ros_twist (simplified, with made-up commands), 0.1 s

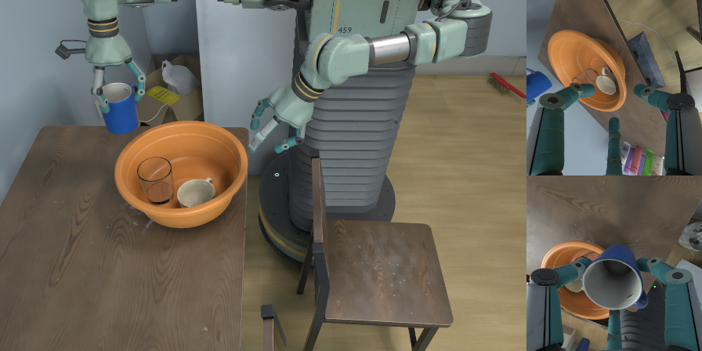R 365 -597 975, 17 -3 -98, -95 24 -18, 72, tips 0 -45 146, 38 21 147, -38 23 146. L 480 -260 955, -2 -51 -86, 4 86 -52, 64, tips 0 40 146, 35 -20 147, -35 -20 146. Camera 1195 -262 1603, -69 0 -73, 0 100 1

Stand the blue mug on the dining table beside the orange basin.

right_twist: {linear: {x: -0.041, y: -0.168, z: -0.145}, angular: {x: 0.00, y: -0.02, z: -0.07}}
right_gripper: {position: 0.058}
right_thumb: {thumb_x: 0.000, thumb_y: 0.000, thumb_z: 0.000}
right_index: {index_x: 0.000, index_y: 0.000, index_z: 0.000}
right_middle: {middle_x: 0.000, middle_y: 0.000, middle_z: 0.000}
left_twist: {linear: {x: 0.000, y: 0.000, z: 0.000}, angular: {x: 0.00, y: 0.00, z: 0.00}}
left_gripper: {position: 0.064}
left_thumb: {thumb_x: 0.000, thumb_y: 0.000, thumb_z: 0.000}
left_index: {index_x: 0.000, index_y: 0.000, index_z: 0.000}
left_middle: {middle_x: 0.000, middle_y: 0.000, middle_z: 0.000}
